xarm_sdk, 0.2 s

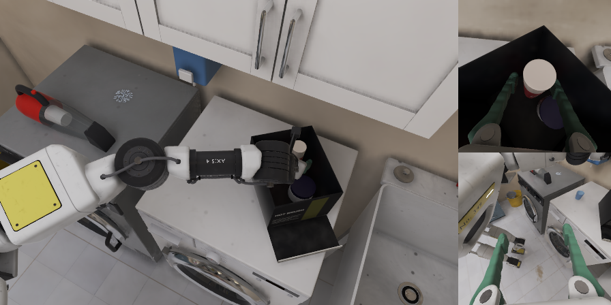R 383 -84 1169, -21 78 -59, 94 33 9, 124. L 914 386 957, 53 43 -73, 63 -78 0, 75. Camera 531 -39 1804, 19 50 -84, 95 -32 2
right.set_servo_cartesian([382.8, -84.3, 1169.0, 170.8, -53.5, 116.5])
right.set_gripper_position(850)
left.set_servo_cartesian([914.0, 385.7, 957.2, 179.9, -43.3, 38.9])
left.set_gripper_position(514)

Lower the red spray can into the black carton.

right.set_servo_cartesian([382.8, -84.4, 1169.0, 170.8, -53.5, 116.5])
left.set_servo_cartesian([911.5, 384.1, 961.2, 179.9, -43.4, 38.7])
